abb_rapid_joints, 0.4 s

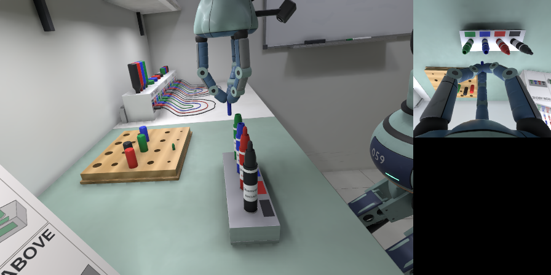R joints -18 15 93 -4 62 -40, 455 147 190, 0 0 -100, 50 86 0, 1, tips 0 -7 146, 8 4 146, -7 4 147. Torso joints 202. Base. Camera 475 514 277, 6 -91 -41, -100 -3 -9
MoveAbsJ [-18.2,14.9,93.4,-3.9,61.8,-40.1], vmax, fine, tool0;
g_MoveTo 0.9;
Set_thumb [0.0,-7.4,146.2];
Set_index [8.2,4.4,146.3];
Set_middle [-7.4,4.4,146.6];
Set_torso [202.4];
Set_base [0.0,0.0,0.0];

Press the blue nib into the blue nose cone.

MoveAbsJ [-20.0,12.5,95.6,-4.0,62.5,-38.3], vmax, fine, tool0;
g_MoveTo 0.0;
Set_thumb [0.0,1.0,141.5];
Set_index [-3.3,-1.9,139.5];
Set_middle [3.9,-2.1,139.2];
Set_base [-0.2,-0.1,0.0];
